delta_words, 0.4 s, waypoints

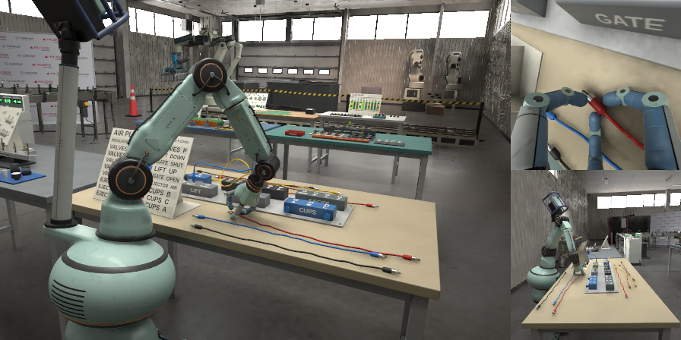R -65 503 1265, -45 82 35, 65 57 -50, 26, tips 0 -22 132, 18 9 132, -19 9 132. Base. Camera 510, 1 25 97, 100 -3 0

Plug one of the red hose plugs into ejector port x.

R left 1 up 1 tipaway 0 close 3t500503500i497500500m503499500 B500500500
